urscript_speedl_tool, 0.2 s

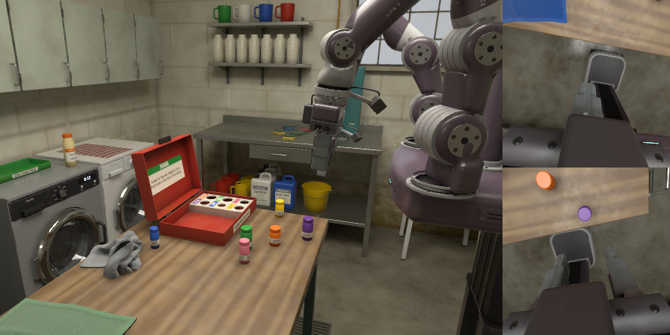R 245 358 1164, -9 100 4, 35 -1 94, 51. L 140 205 708, -10 99 3, 34 1 94, 0. Base. Camera 623, 0 29 96, 100 -1 0

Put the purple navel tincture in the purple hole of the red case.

speedl(in_tool([0.053, 0.000, 0.222, 0.00, 0.00, 0.00]), a=5) # right
rq_move(115) # right
speedl(in_tool([0.000, 0.000, 0.000, 0.00, 0.00, 0.00]), a=5) # left
rq_move(254) # left
set_base([0.000, 0.000, 0.00])
